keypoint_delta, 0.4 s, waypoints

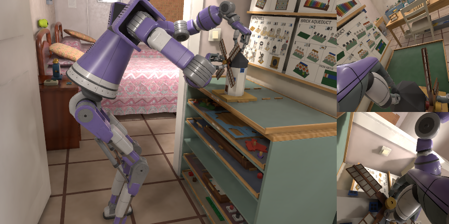R 296 235 1413, 97 0 26, -23 -47 85, 32, tips 15 24 124, 24 70 125, 7 70 125, -10 40 66. L 382 163 1436, 0 100 0, -83 0 56, 4, tips 15 -31 124, 16 -57 126, 7 -45 62, -10 -43 56. Base. Camera 1235, 2 35 94, 100 -5 0

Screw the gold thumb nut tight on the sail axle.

R503499501502480493495518512t500500500i500500500m500500500r500500500 L500503500503499498496499503t501489497i502512496m500501501r500500500 B500500500
